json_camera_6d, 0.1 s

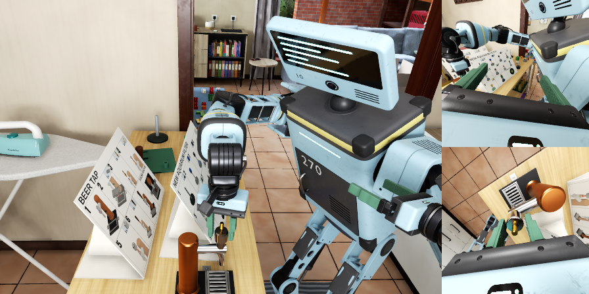R 1 208 829, -4 88 47, -98 -13 17, 40. L 323 86 727, -50 -37 78, 84 -1 54, 110. Base. Camera 783, 4 -88 -48
{"right": {"position": [0.001, 0.208, 0.829], "rotation": [-0.213, 0.457, -0.864, -0.976, -0.132, 0.170], "gripper": 0.040}, "left": {"position": [0.323, 0.086, 0.727], "rotation": [0.189, -0.930, -0.316, 0.844, -0.012, 0.537], "gripper": 0.110}, "base": [0.000, 0.000, 0.000]}

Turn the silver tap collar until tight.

{"right": {"position": [0.001, 0.209, 0.828], "rotation": [0.228, 0.472, -0.851, -0.973, 0.078, -0.218], "gripper": 0.040}, "left": {"position": [0.323, 0.086, 0.727], "rotation": [0.189, -0.930, -0.317, 0.844, -0.012, 0.537], "gripper": 0.110}, "base": [0.000, 0.000, 0.000]}
